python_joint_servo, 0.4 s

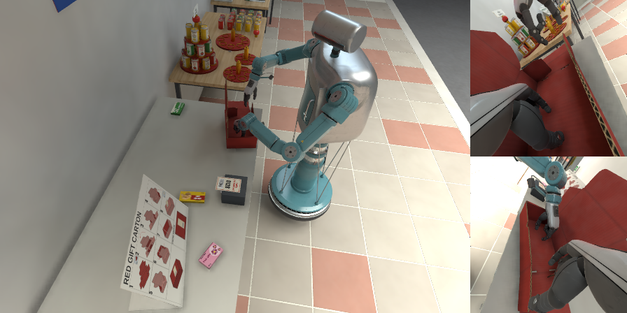R joints 42 46 -45 121 57 -74 5, 423 -158 888, -6 -6 -100, 63 77 -9, 47, tips 15 3 124, 15 87 122, 6 43 74. L joints 43 22 -52 91 51 -61 -17, 487 37 797, 1 -1 -100, -46 89 -1, 28, tips 16 -17 124, 15 -76 125, 6 -44 72. Torso joints 300. Base. Camera 555 1197 1912, -3 -66 -75, -100 0 4
right.servo_j([0.732, 0.811, -0.781, 2.118, 0.994, -1.299, 0.083])
right.gripper.move(0.047)
right.move_thumb(0.015, 0.003, 0.124)
right.move_index(0.015, 0.087, 0.122)
right.move_middle(0.006, 0.043, 0.074)
left.servo_j([0.758, 0.382, -0.908, 1.580, 0.883, -1.065, -0.288])
left.gripper.move(0.028)
left.move_thumb(0.016, -0.017, 0.124)
left.move_index(0.015, -0.076, 0.125)
left.move_middle(0.006, -0.044, 0.072)
torso.move(0.300)
base.move(0.000, 0.000, 0.000)

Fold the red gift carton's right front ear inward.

right.servo_j([0.692, 0.833, -0.779, 2.163, 0.941, -1.296, 0.151])
right.gripper.move(0.037)
right.move_thumb(0.015, 0.011, 0.114)
right.move_index(0.016, 0.080, 0.110)
left.servo_j([0.739, 0.382, -0.916, 1.551, 0.881, -1.040, -0.310])
left.gripper.move(0.042)
left.move_thumb(0.016, -0.008, 0.125)
left.move_index(0.015, -0.085, 0.126)
torso.move(0.299)
